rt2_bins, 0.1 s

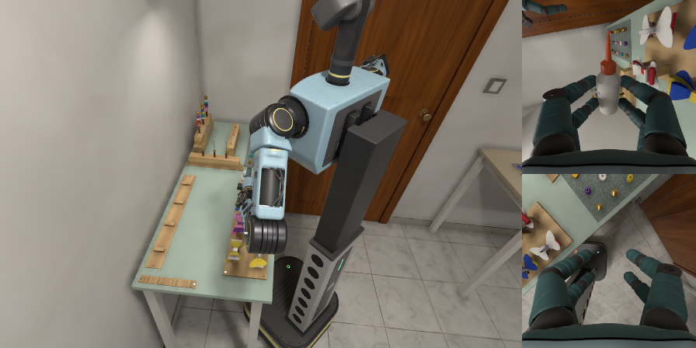R 317 -231 220, 16 2 -99, 7 -100 -1, 45, tips 19 -31 131, 19 31 131, -19 30 131, -19 -30 131. L 283 90 178, 67 -70 -26, -5 31 -95, 27, tips 19 21 131, 19 -22 131, -19 -22 131, -19 21 131. Base. Camera -357 719 963, 52 -56 -65, -69 -72 7

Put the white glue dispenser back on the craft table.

0 128 128 128 128 128 128 152 128 128 128 128 128 128 128 128 128 128 128 128 130 137 127 110 150 131 226 128 128 128 128 128 128 128 128 128 128 128 128 128 128 128
